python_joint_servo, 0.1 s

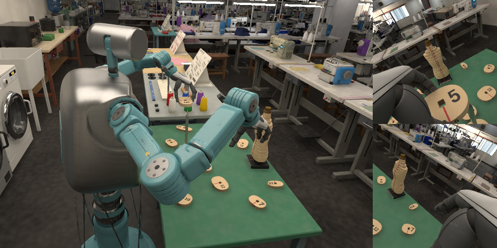R joints 139 94 -103 114 -81 76 -151, 418 -400 423, 0 31 -95, 100 0 0, 96, tips 15 -11 123, 21 103 125, 4 104 125. L joints 93 53 -67 133 73 -77 73, 427 114 372, -7 -30 -95, -97 22 0, 60, tips 15 -12 125, 21 -87 125, 4 -87 125. Torso joints 296. Base. Camera -100 -995 866, 39 80 -46, 91 -42 4
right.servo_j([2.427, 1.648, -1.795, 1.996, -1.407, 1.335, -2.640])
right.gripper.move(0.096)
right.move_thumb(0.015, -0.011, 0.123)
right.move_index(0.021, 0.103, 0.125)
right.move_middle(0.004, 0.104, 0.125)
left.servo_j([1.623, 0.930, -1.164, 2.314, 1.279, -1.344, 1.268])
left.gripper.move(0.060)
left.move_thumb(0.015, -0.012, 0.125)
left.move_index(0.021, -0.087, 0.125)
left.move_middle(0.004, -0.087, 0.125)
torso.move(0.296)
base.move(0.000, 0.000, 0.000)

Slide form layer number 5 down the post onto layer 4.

right.servo_j([2.427, 1.648, -1.795, 1.997, -1.407, 1.335, -2.639])
right.move_thumb(0.015, -0.012, 0.124)
right.move_index(0.021, 0.105, 0.125)
right.move_middle(0.004, 0.105, 0.125)
left.servo_j([1.633, 0.818, -1.185, 2.318, 1.226, -1.387, 1.362])
left.gripper.move(0.046)
left.move_thumb(0.017, -0.045, 0.117)
left.move_index(0.020, -0.065, 0.123)
left.move_middle(0.005, -0.073, 0.123)
